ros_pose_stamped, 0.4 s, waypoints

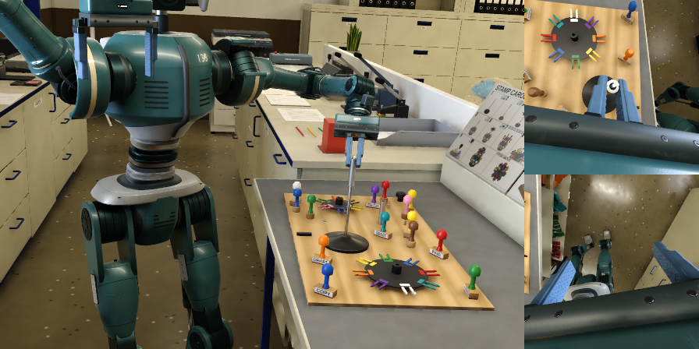R 388 -269 480, 0 0 -100, 0 -100 0, 110. L 370 355 230, 43 -44 -79, -71 -70 0, 14. Base. Camera 1334 -678 621, -75 58 -30, 60 80 5
right_pose: {position: {x: 0.3882, y: -0.2689, z: 0.4802}, orientation: {x: -1.000, y: 0.000, z: 0.000, w: 0.000}}
right_gripper: {position: 0.1100}
left_pose: {position: {x: 0.3702, y: 0.3546, z: 0.2305}, orientation: {x: 0.873, y: -0.364, z: 0.299, w: 0.126}}
left_gripper: {position: 0.0138}
base: {forward: 0.0000, left: 0.0000, turn_left: 0.000}

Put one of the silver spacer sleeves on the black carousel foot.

right_pose: {position: {x: 0.3884, y: -0.2691, z: 0.4797}, orientation: {x: -1.000, y: 0.000, z: 0.000, w: 0.000}}
left_pose: {position: {x: 0.3704, y: 0.3558, z: 0.1543}, orientation: {x: 0.877, y: -0.353, z: 0.303, w: 0.121}}
left_gripper: {position: 0.0000}
